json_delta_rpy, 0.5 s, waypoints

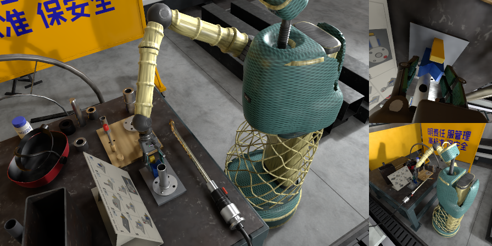R 727 69 89, -4 33 -94, -99 -13 0, 64. Base. Camera 852 954 1226, -22 -67 -71, -93 37 -6

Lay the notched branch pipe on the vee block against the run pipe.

{"arm": {"position": {"x": 16.1, "y": -57.4, "z": 71.1}, "rotation": {"roll": 6.5, "pitch": 1.0, "yaw": 0.0}, "grip": 0.54}}
